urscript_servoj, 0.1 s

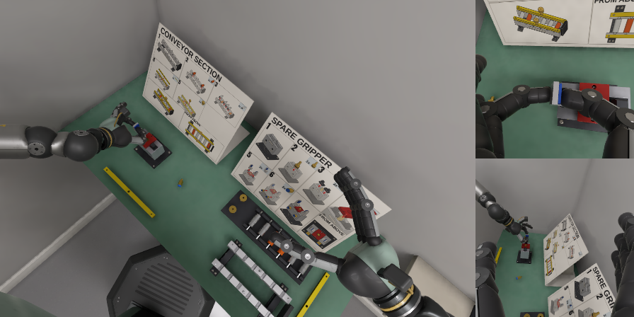R joints -15 45 46 130 -66 37 135, 416 -260 496, 43 90 -7, 87 -39 29, 126, tips 0 -75 145, 23 74 147, 0 74 147, -23 74 147. L joints 35 62 -75 116 -4 -52 156, 550 254 131, 71 -2 -70, -25 -94 -23, 5, tips 0 13 127, 23 -77 145, 0 -10 130, -23 -87 141. Torso joints 923. Base. Camera 283 -140 888, 38 6 -92, 40 -91 11
servoj([-0.2598, 0.7850, 0.7950, 2.2618, -1.1537, 0.6397, 2.3642]) # right
rq_move(0) # right
set_thumb([0.000, -0.075, 0.145]) # right
set_index([0.023, 0.074, 0.147]) # right
set_middle([0.000, 0.074, 0.147]) # right
set_ring([-0.023, 0.074, 0.147]) # right
servoj([0.6044, 1.0744, -1.3093, 2.0168, -0.0698, -0.9109, 2.7279]) # left
rq_move(245) # left
set_thumb([0.000, 0.013, 0.127]) # left
set_index([0.023, -0.077, 0.145]) # left
set_middle([0.000, -0.010, 0.130]) # left
set_ring([-0.023, -0.087, 0.141]) # left
set_torso([0.923])
set_base([0.000, 0.000, 0.0000])

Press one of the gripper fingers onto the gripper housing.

servoj([-0.2623, 0.7827, 0.8010, 2.2654, -1.1555, 0.6419, 2.3655]) # right
servoj([0.6102, 1.0995, -1.2762, 2.0489, -0.1503, -0.8879, 2.7887]) # left
rq_move(255) # left
set_thumb([0.000, 0.009, 0.125]) # left
set_middle([0.000, 0.002, 0.124]) # left
set_base([0.000, 0.000, -0.0003])
